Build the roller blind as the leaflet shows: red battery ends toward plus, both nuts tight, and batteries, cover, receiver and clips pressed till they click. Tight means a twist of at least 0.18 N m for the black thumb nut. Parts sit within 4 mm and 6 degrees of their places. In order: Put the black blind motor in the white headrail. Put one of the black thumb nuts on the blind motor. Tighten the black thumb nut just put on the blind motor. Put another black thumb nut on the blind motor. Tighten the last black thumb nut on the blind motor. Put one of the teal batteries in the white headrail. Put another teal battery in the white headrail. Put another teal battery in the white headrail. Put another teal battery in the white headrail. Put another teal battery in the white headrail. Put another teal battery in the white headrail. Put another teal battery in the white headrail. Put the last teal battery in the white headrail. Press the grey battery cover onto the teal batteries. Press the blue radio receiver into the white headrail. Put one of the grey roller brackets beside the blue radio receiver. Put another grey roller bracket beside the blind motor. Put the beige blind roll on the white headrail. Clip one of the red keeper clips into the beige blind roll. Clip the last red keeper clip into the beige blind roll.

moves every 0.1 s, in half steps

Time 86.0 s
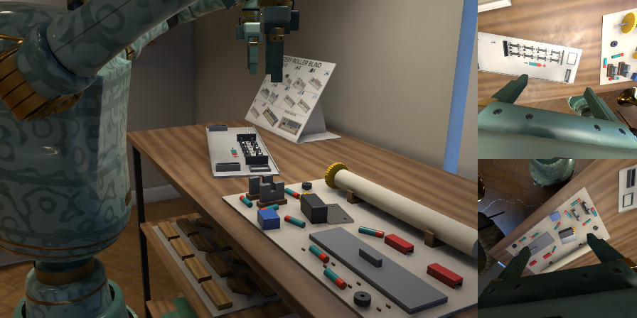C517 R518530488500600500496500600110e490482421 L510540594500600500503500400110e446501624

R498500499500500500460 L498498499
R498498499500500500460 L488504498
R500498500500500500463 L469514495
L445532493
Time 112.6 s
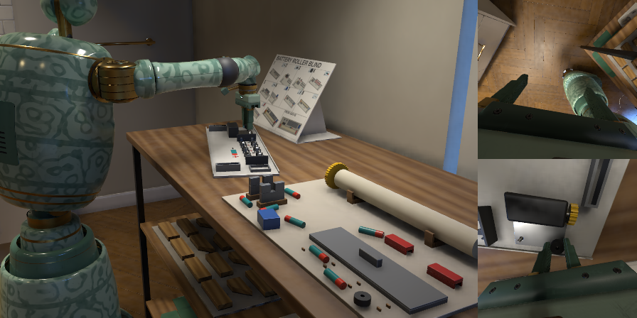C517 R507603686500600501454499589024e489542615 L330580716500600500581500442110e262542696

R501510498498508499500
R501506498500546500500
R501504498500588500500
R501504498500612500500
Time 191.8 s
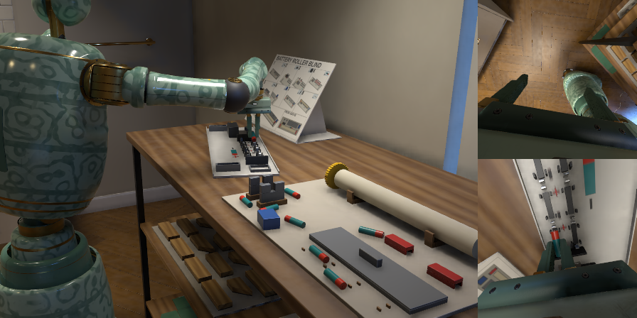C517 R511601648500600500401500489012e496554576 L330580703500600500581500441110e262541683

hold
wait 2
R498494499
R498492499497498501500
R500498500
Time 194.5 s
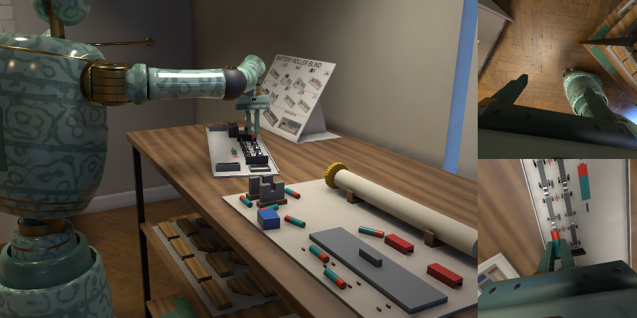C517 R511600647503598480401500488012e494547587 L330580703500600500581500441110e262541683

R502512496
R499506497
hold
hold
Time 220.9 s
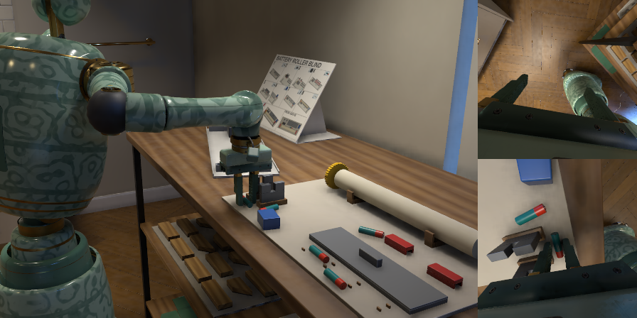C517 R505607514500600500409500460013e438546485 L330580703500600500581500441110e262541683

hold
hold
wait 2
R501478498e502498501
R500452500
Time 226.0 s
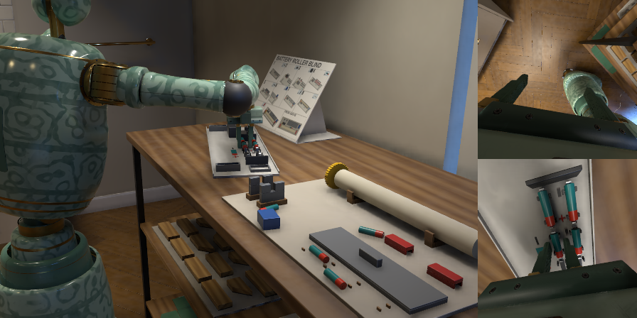C517 R504605629500600501599500512023e498552556 L330580703500600500581500441110e262541683

hold
hold
R499496497
R499478497
R502458492500504500500
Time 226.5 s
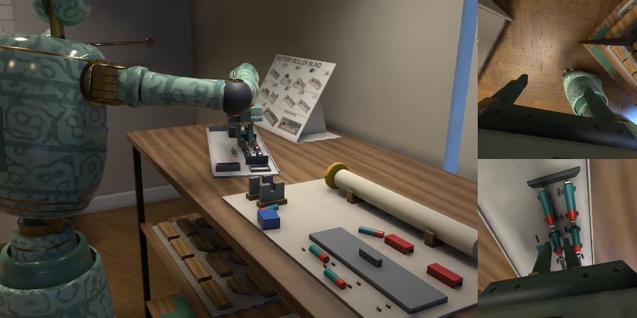C517 R504603629500600501599500511023e498551556 L330580703500600500581500441110e262541683

R516450466500522500500
R533456434500544500500
R551466402500564500500
R558474384499574502500
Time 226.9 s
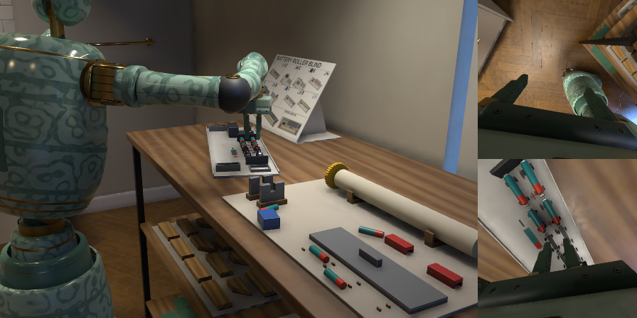C517 R512594614500600501597500476023e497547545 L330580703500600500581500441110e262541683

R563480375499580502500
R564482373500584500500
R564486373498584499500
R564486373498584499500
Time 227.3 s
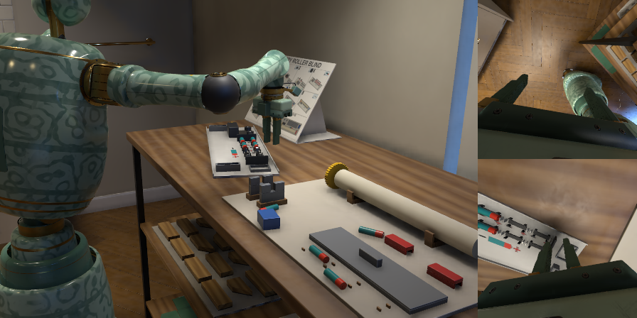C517 R525591588500600501567501425023e490544526 L330580703500600500581500441110e262541683

R564488373500584500500
R565490371500584500500
R565490371498582499500
R566492374498582499500
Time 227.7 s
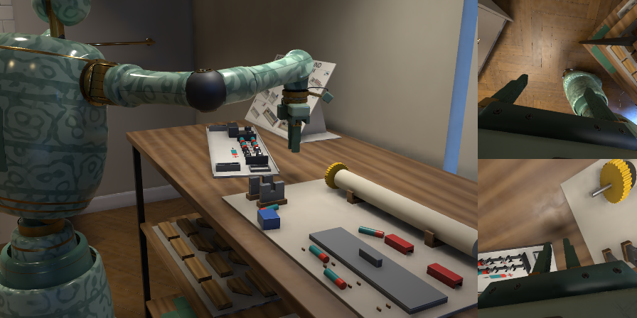C517 R539589561500600501512501401023e483540515 L330580703500600500581500441110e262541683

R566492374498582499500
R562494377498580499500
R554494391498572499500
R546496411498558499500
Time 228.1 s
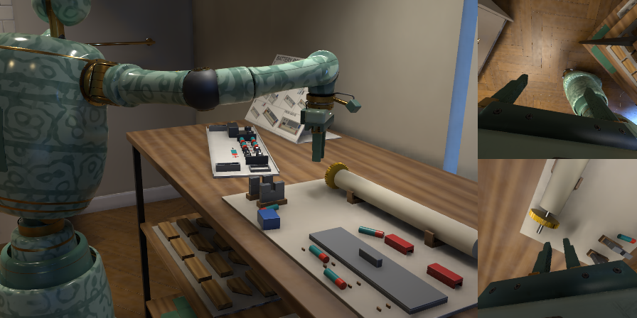C517 R551588537500600501458501409023e482539513 L330580703500600500581500441110e262541683

R533498438498540499500
R520500463498524499500
R510500482498512499500
hold
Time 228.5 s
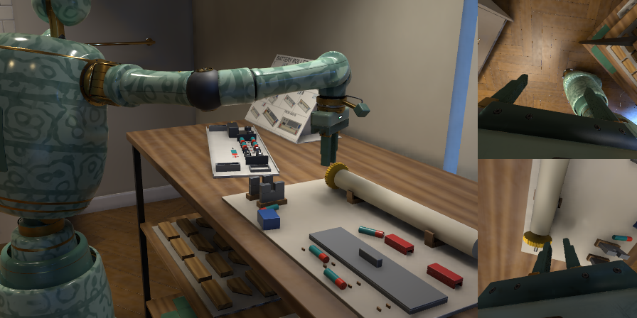C517 R555588529500600501444501417023e483540516 L330580703500600500581500441110e262541683

hold
hold
hold
hold
B497497500
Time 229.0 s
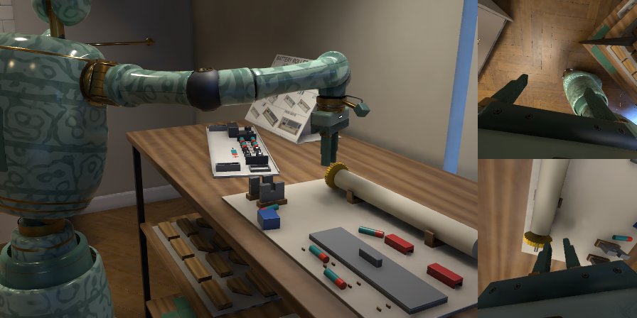C517 R555588530500600500444500417023e484540516 L330580703500600500581500441110e262541683

B492491500
B487485500
B482479500
B477474500
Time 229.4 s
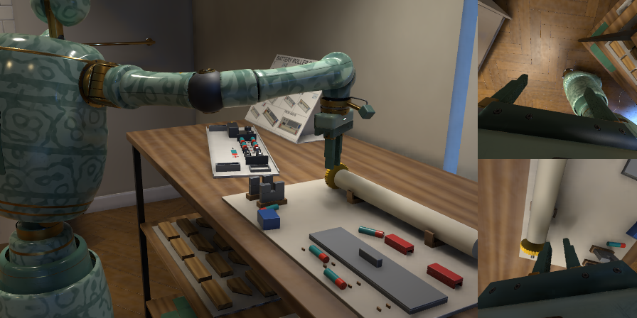C517 R557588522500600500444500417023e485540508 L332580695500600500581500441110e264541676

B472469500
B469466500
B468463500
B467462500
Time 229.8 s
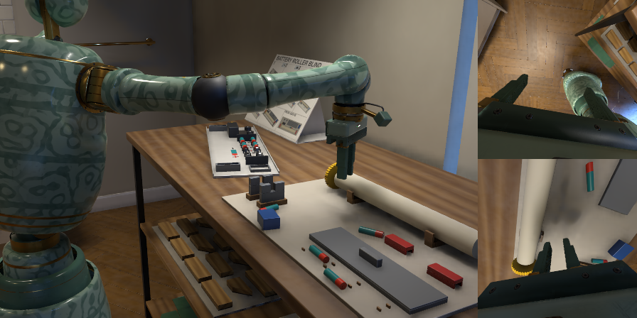C517 R561588504500600500444500417023e489540490 L336580677500600500581500441110e268541657

B467463500
B468465500
B470467500
B474470500
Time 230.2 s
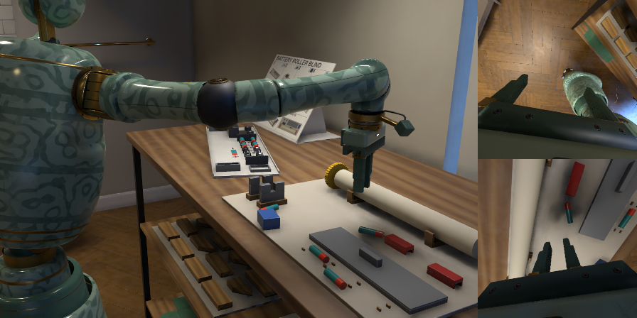C517 R565588485500600500444500417023e494540471 L340580658500600500581500441110e273541638

B479475500
B483481500
B488487500
hold
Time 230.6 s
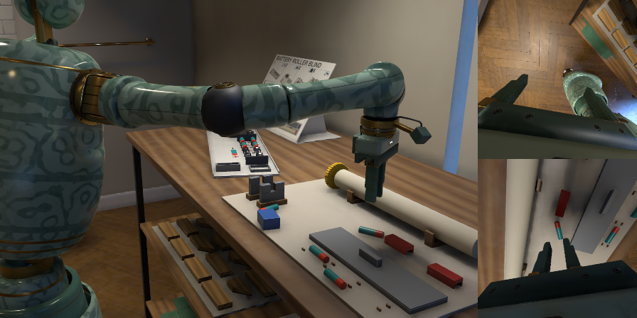C517 R567588474500600500444501417023e496540460 L343580647500600500581500441110e275541627

hold
hold
hold
hold
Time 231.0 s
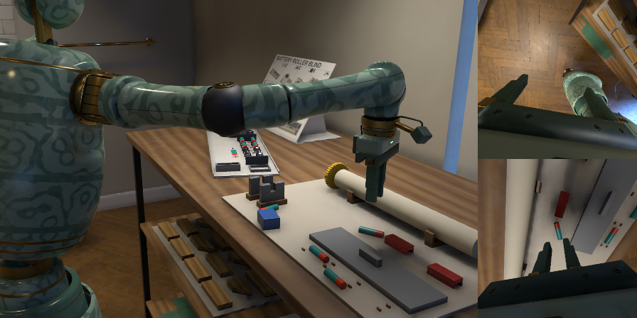C517 R568588474500600500444500417023e496540459 L343580647500600500581500441110e275541627

hold
hold
hold
hold
hold
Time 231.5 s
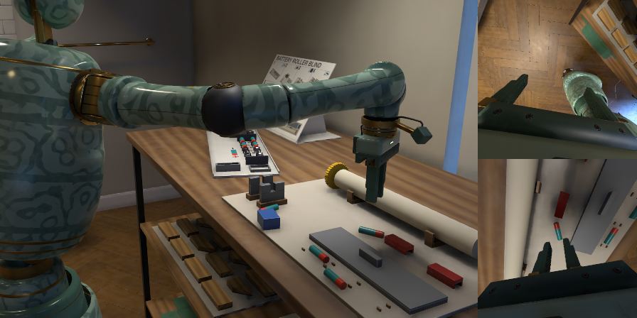C517 R568588474500600500444500417023e496540460 L343580647500600500581500441110e275541627

hold
hold
R498518499
R499538497500498500500
R500556496
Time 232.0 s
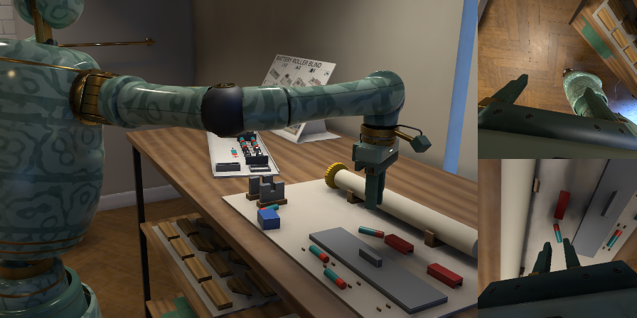C517 R568593473500600500445500417023e496540459 L343580647500600500581500441110e275541627

R499564497
R498558499
R498546499
R498532499
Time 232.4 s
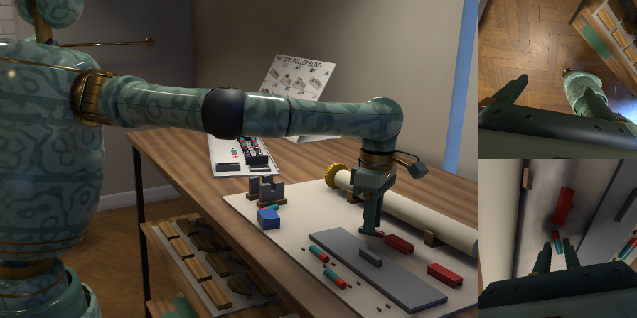C517 R567605473500600500445500417023e496541459 L343580647500600500581500441110e275541627

R500524500
R500512500
R500504500500498500500
hold
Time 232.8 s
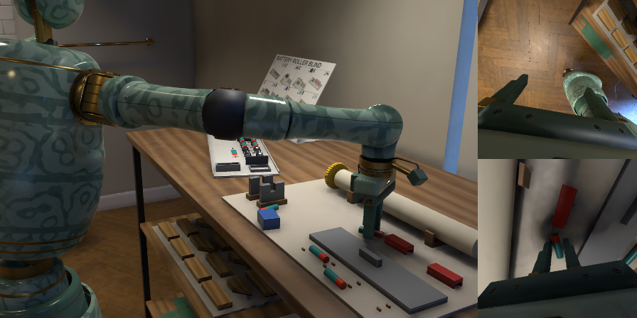C517 R567607473500600500445500416023e496542460 L343580647500600500581500441110e275541627

hold
hold
R500498500500500500476
hold
hold
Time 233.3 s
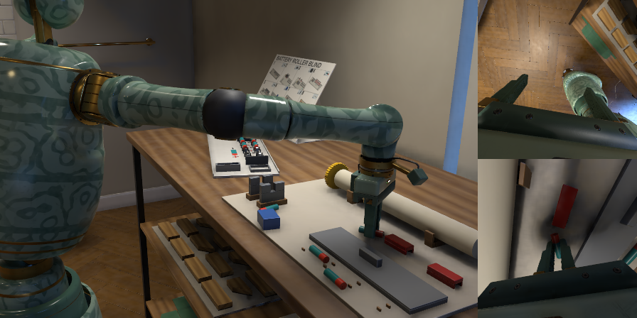C517 R567607473500600500445500416013e497542460 L343580647500600500581500441110e275541627

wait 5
R499498497
hold
hold
hold
R495484509500502500500
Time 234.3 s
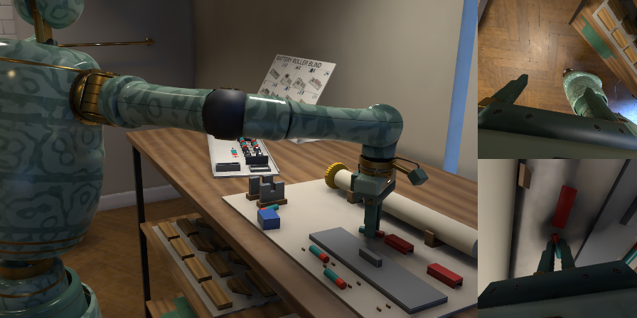C517 R567607473500600500445500416012e496542460 L343580647500600500581500441110e275541627

R490470522500504500500
R482468547500508500500
R472476573500514500500
R462482600500518500500
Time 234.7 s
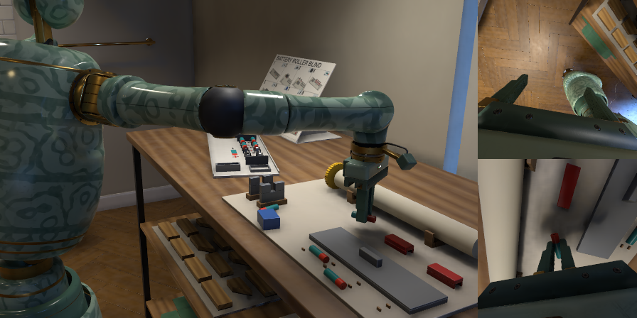C517 R564601482501600500440500420012e495540458 L343580646500600500581500441110e275541627

R455484617502520501500
R451486624502522501500
R449490627502522501500
R451492628502522501500
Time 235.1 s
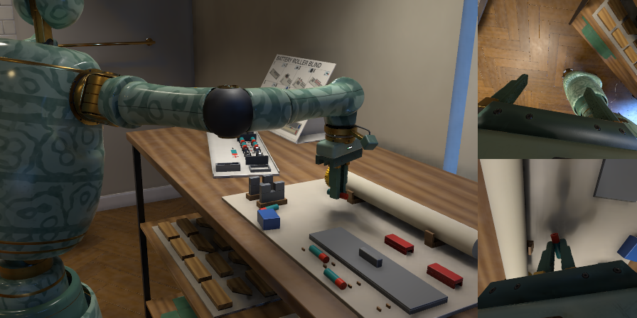C517 R554598507501600500429501430012e497541461 L343580647500600500581500441110e275541627

R452494631502522501500
R451496628501522503500
R451496628502522501500
R451496628500524500500e532516576
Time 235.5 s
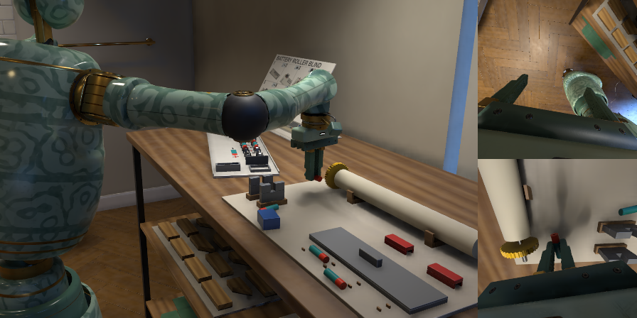C517 R544597534500600500418500442012e504546473 L343580647500600500581500441110e275541627

R451498628500524500500
R451498628500522500500
R449500627502522501500
R452500626502522501500
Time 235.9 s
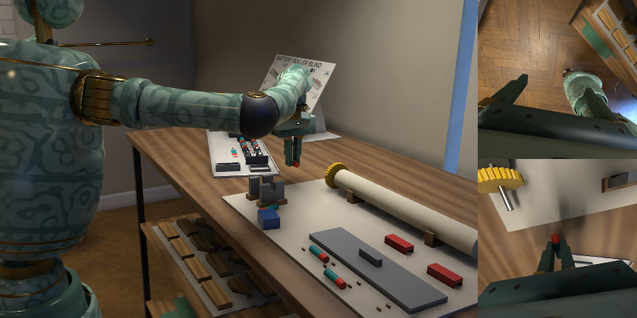C517 R534597561500600500410500457012e510549493 L343580647500600500581500441110e275541627

R452500626503522499500
R452502626501522498500
R452504626501522498500
R451506624500522500500
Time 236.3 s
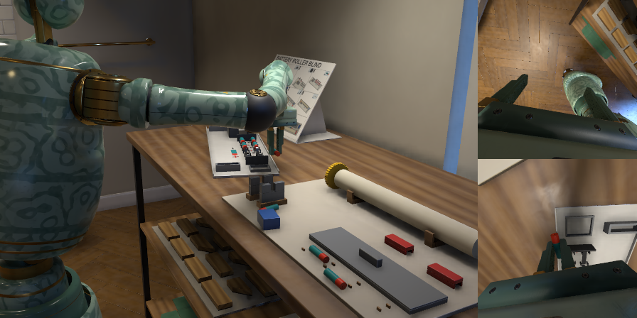C517 R524598588500600500404500472012e510552517 L343580647500600500581500441110e275541627

R454506618503520499500
R460506603503518499500
R469508583503514499500
R479512555501510498500e476494553
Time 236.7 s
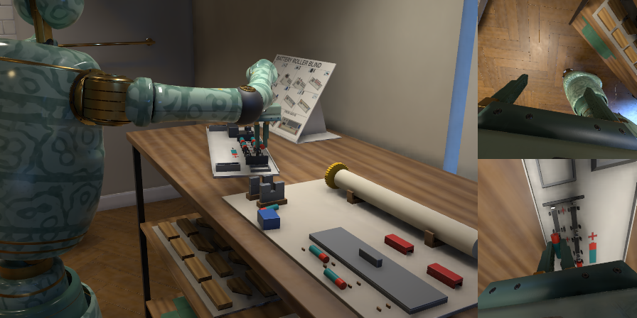C517 R516599610500600500401500485012e503553539 L343580647500600500581500441110e275541627

R489514533501506498500e486494531
R497508514
hold
hold
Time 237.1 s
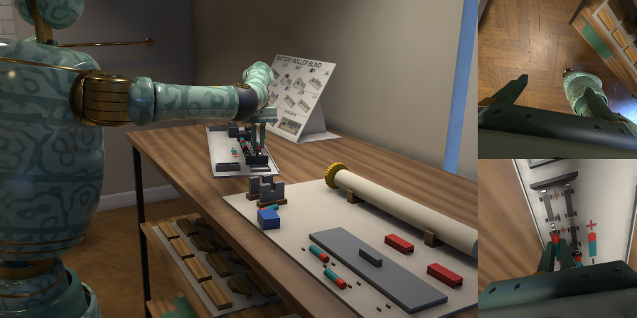C517 R514601615501600500401501488012e501552543 L343580647500600500581500441110e275541627

hold
hold
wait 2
R501506498
R500512500
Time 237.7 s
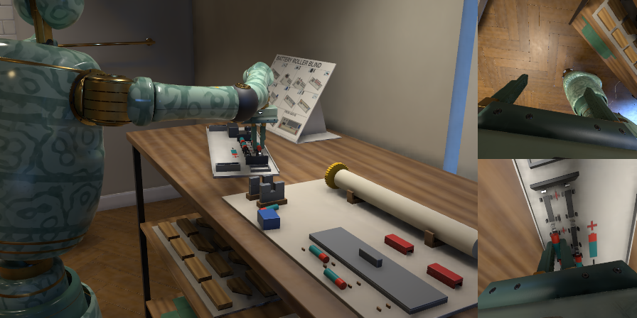C517 R514602614500600500401500488012e501553543 L343580647500600500581500441110e275541627

R500514500
R500512500
R501512498
R499514497500502500500
